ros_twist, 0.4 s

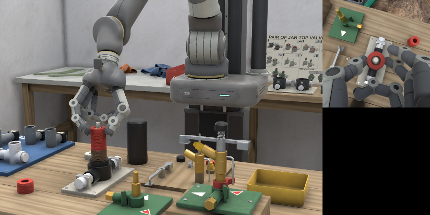R 584 -137 146, 54 10 -84, 19 -98 0, 34, tips 0 -30 176, 30 32 178, 0 27 179, -30 -25 119. Camera 1680 459 456, -91 -35 -21, -36 93 -1

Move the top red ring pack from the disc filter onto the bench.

twist: {linear: {x: 0.001, y: 0.000, z: 0.003}, angular: {x: 0.00, y: 0.00, z: 0.00}}
gripper: {position: 0.019}
thumb: {thumb_x: 0.000, thumb_y: 0.013, thumb_z: -0.001}
index: {index_x: 0.000, index_y: 0.000, index_z: 0.000}
middle: {middle_x: 0.000, middle_y: 0.000, middle_z: 0.000}
ring: {ring_x: 0.000, ring_y: 0.000, ring_z: 0.000}
